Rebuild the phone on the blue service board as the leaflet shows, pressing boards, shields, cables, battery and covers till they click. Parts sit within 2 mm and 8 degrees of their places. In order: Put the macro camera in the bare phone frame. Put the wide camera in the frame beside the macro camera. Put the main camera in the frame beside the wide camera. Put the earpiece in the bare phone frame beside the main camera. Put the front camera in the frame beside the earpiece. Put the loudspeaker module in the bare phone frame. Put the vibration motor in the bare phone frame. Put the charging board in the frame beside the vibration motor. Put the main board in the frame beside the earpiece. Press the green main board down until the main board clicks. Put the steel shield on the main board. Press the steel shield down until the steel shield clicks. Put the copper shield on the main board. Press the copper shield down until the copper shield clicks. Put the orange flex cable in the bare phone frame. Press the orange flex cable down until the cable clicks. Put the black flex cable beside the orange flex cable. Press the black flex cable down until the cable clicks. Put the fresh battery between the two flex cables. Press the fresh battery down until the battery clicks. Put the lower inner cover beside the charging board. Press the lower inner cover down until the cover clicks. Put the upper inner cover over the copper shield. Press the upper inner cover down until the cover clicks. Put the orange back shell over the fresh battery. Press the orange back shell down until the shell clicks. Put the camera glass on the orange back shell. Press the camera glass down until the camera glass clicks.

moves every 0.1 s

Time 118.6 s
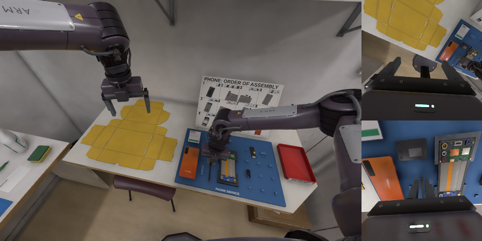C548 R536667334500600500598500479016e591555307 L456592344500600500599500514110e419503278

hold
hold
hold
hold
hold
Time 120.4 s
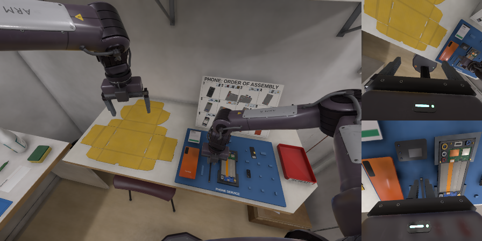C548 R537667334500600500598500479016e592555306 L456592344500600500599500514110e420503278

R500502500
R500505500
R500505500
R499503499
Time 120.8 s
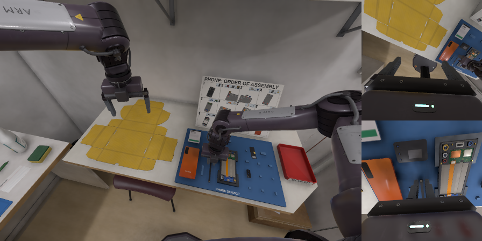C548 R537669335500600500598500479016e591556306 L456592344500600500599500514110e420503278

hold
hold
R500499499500500501491
hold
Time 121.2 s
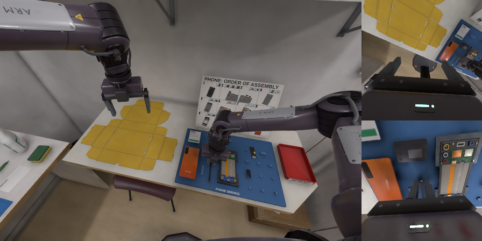C548 R537669334499600500598501479016e591557306 L456592344500600500599500514110e420503278

R500499499500500500500
hold
hold
R499495499
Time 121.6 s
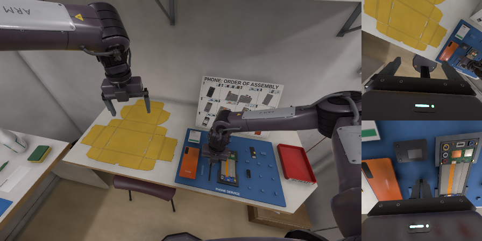C548 R537669334500600500598500479007e591557306 L456592344500600500599500514110e420503278

R500490499
R507488500
R515488502
R527490504
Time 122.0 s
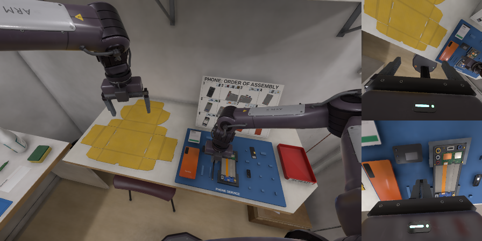C548 R542664335499600500598500479007e595554305 L456592344500600500599500514110e420503278

R538493506
R543498507
R541504506
R531509504
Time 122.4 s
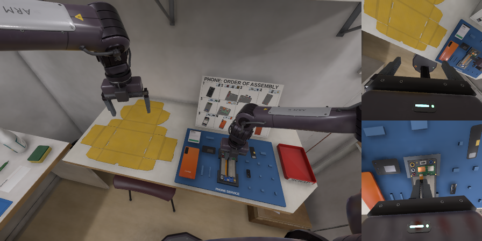C548 R559665339499600500598501479007e604553298 L456592344500600500599500514110e419503278

R519510503e501501499
R508506501
hold
hold
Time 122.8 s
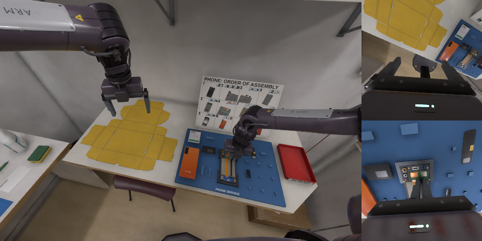C548 R563667340500600500598500479007e605553297 L456592344500600500599500514110e420503278

hold
hold
hold
hold
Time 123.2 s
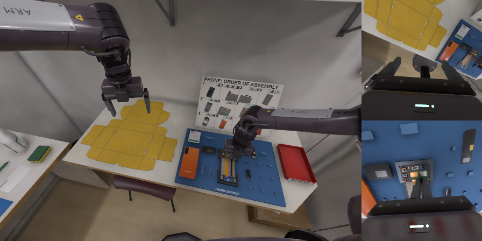C548 R563667340500600500598500479007e605553297 L456592344500600500599500514110e419503278

R498499499
hold
hold
hold
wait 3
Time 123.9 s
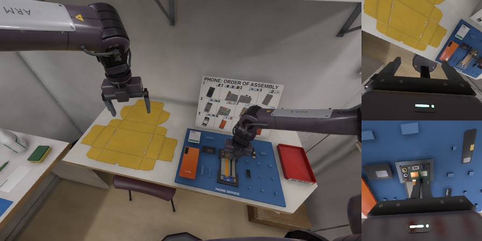C548 R563667340500600500598500479007e605553297 L456592344500600500599500514110e420503278

R499500499500499500500
R500502499
R500502498
R499501498500500499504
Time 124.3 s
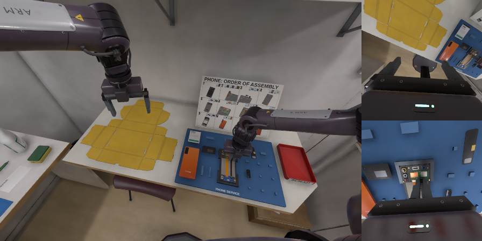C548 R563668339500600500598500480007e605553297 L456592344500600500599500514110e420503278

R499500499
hold
R499497499
R499495497501500500489
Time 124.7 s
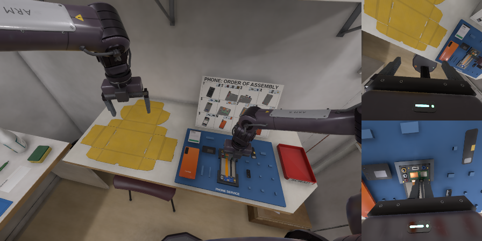C548 R563668339500600500598500480011e604553297 L456592344500600500599500514110e420503278

R497496489
R495498479500500500500
R494499475
R495499476
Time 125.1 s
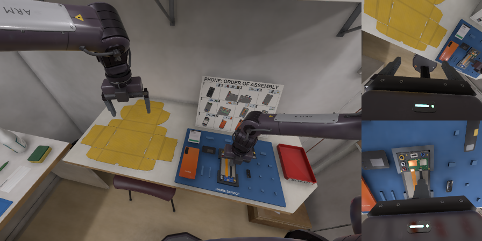C548 R561667331500600500598500480000e608553294 L456592344500600500599500514110e420503278

R497502485e503508496
R498506495e500511499
R499507499e496508503
R499507499e496504504
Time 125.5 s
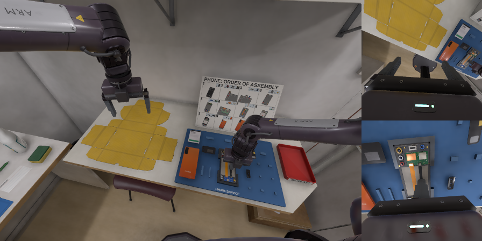C548 R560670329500600500598500480000e609556293 L456592345500600500599500514110e420503279

R500511499
R500516499
R500516499
hold
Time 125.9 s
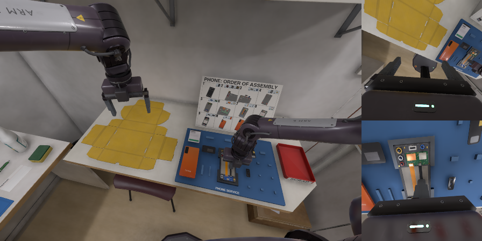C547 R561670331500600501598500480000e609557296 L456592346500600500599500514110e420503281

hold
hold
R500503499
R499491500
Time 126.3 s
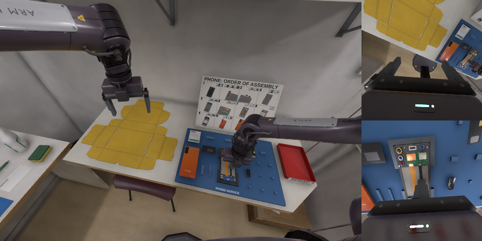C548 R561669330501600500598499480000e608556294 L455592345500600500599500514110e420503279

R495485504
R489485509501500501540
R480488518500500500540
R472492527500500500540
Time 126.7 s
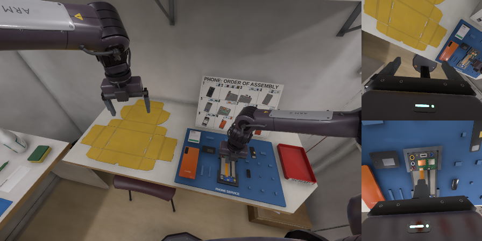C548 R554664336500600500598500480002e605555297 L455591344500600500599500514110e419503278

R467496535500500500540
R465499538500500500540e457502529
R464500539500500500540
R465500538501500500533
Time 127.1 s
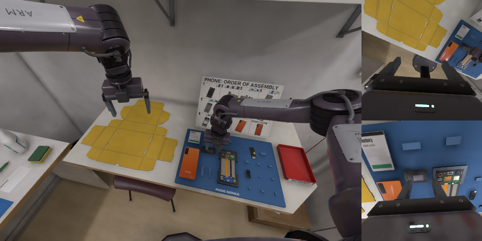C548 R539665353500600499598500480059e588557308 L456593344500600500599500514110e420503278

R465499536
R465498537
R467500535
R471503531
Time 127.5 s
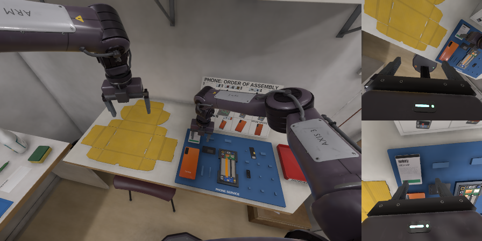C548 R524665369500600499598500480071e566560314 L456593344500600500599500514110e420503278

R479506523
R487508514
R495505506
hold
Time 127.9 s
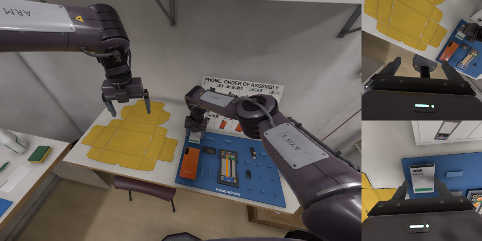C548 R519668375500600500598500480071e550566314 L456593344500600500599500514110e420503278

hold
hold
hold
R501499498
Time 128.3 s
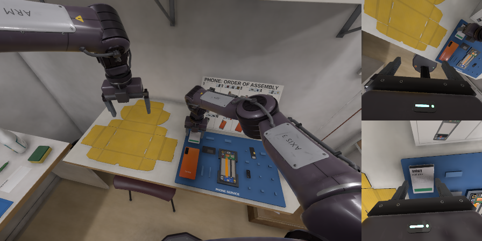C548 R519668375500600500598500480071e549566314 L456593344500600500599500514110e420503278

hold
hold
hold
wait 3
R502498496
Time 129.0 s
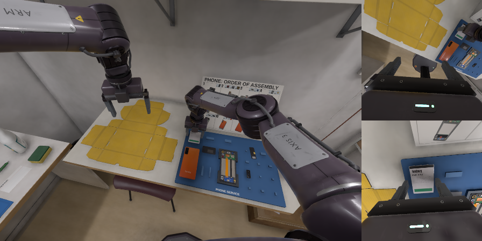C548 R519668375500600500598500480071e549566314 L456593344500600500599500514110e420503278

hold
hold
hold
R501499497
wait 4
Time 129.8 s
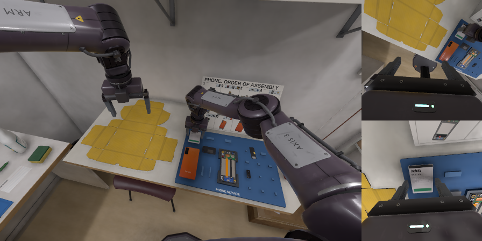C548 R519668375500600500598500480071e550565314 L456593344500600500599500514110e420503278

R501502498
R501505499500501499500
R501505498
R501503497500500500489
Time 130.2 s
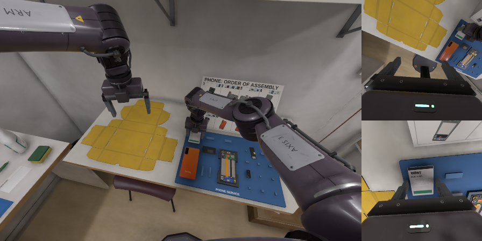C548 R520670376500600500598500479071e548567313 L456593344500600500599500514110e420503278

hold
hold
hold
hold
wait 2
